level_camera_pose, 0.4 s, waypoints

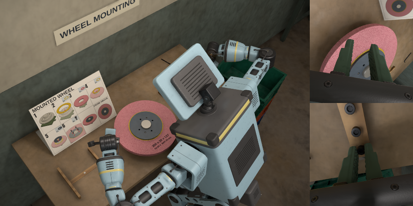R 435 1692 1471, 0 100 -1, -66 1 75, 12. L -120 1540 883, -2 81 59, 5 -59 81, 25. Base. Camera 1733, 5 81 58, 100 -6 0
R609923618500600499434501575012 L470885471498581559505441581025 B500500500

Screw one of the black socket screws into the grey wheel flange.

R609915618500600499434501575000
